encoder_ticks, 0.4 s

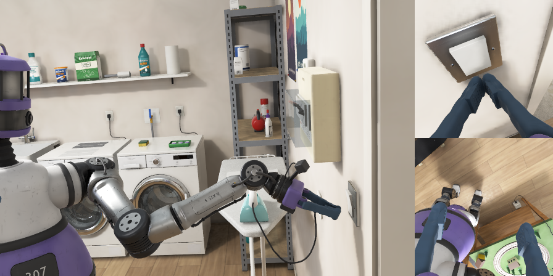R joints 152 30 -117 91 -39 99 -128, 399 -170 1335, 0 0 -100, 0 -100 0, 100. L joints 74 -14 60 81 140 54 150, 691 552 1172, 75 50 -42, 55 -83 0, 0. Torso joints 285. Camera 1297 -308 1584, -76 62 -20, 64 77 -8
3778,2392,711,3089,1605,3175,593,100,2895,1894,2730,2974,3640,2661,3755,0,285

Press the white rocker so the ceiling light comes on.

3779,2392,712,3087,1605,3176,593,100,2867,1815,2692,3195,3658,2792,3679,80,284
